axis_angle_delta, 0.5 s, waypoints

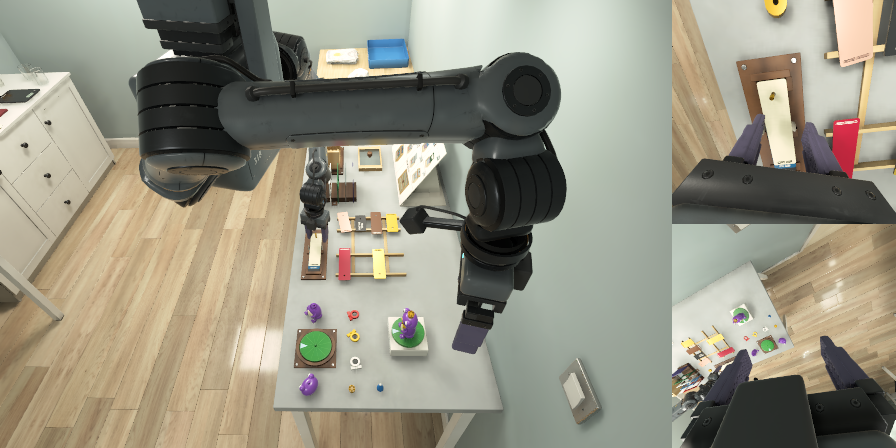R 541 -374 659, 0 0 -100, 0 -100 0, 94. L 91 200 65, 0 0 -100, 100 -5 0, 50. Base. Camera 468 -675 1109, -23 66 -72, 96 28 -5

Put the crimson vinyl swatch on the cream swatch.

right position: 0.0 0.0 0.0
left position: 4.4 -3.1 0.0; rotation: 0.01 0.00 -1.00 56.5
base: 0.0 0.0 0.0
